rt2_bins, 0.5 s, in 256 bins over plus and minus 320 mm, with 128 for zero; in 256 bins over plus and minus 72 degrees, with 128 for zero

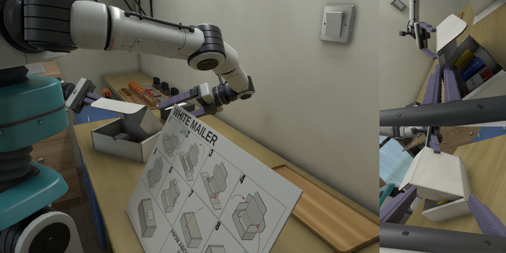R 491 -147 144, -32 87 -38, 76 0 -65, 110. L 442 87 146, 17 -97 -19, -75 0 -66, 6. Base. Camera -289 -738 494, 77 51 -38, 54 -84 -3

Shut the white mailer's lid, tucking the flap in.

0 128 128 128 128 128 128 35 122 128 121 128 104 128 243 128 128 128
